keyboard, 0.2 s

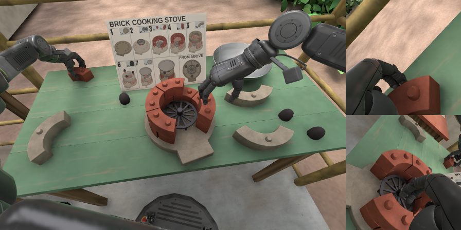R 134 368 315, 1 100 2, -100 1 -1, 65, tips 14 6 124, 24 86 126, 7 86 126, -10 40 63, -22 40 56. L -459 508 608, 0 100 0, -11 0 -99, 45, tips 15 -15 124, 24 -75 125, 6 -74 126, -10 -40 66, -21 -40 59. Base. Head 11 52. Camera 1341, -1 82 57, 100 1 0

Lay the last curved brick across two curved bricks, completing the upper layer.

R> d28 r2 s12 q13 x1 thumb 1 1 0 ring 0 0 1 L> s1 x18 thumb 2 -24 -7 index -1 12 -2 middle -1 12 -4 ring 0 0 -2 little 1 0 -1
